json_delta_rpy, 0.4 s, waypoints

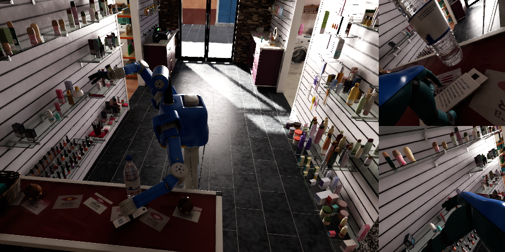R 587 -197 1453, 87 31 -37, 34 -94 0, 96, tips 15 -12 123, 21 105 124, 4 106 125. L 324 615 966, -7 -4 -100, -48 88 0, 43, tips 15 -7 121, 15 -87 121, 6 -43 74. Base. Camera 129 1532 2113, -12 -84 -53, -99 14 1

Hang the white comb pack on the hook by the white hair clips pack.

{"right": {"position": {"x": -0.1, "y": 0.0, "z": 0.0}, "thumb": {"thumb_x": 0.1, "thumb_y": 0.0, "thumb_z": 0.0}, "index": {"index_x": -0.1, "index_y": 0.0, "index_z": 0.3}}, "left": {"position": {"x": 0.0, "y": 0.6, "z": -13.2}, "thumb": {"thumb_x": -0.4, "thumb_y": 0.1, "thumb_z": 0.0}, "index": {"index_x": 0.0, "index_y": -0.2, "index_z": 0.0}, "middle": {"middle_x": 0.0, "middle_y": 0.0, "middle_z": 0.1}}, "base": {"forward": -0.1, "left": 0.0, "turn_left": 0.0}}
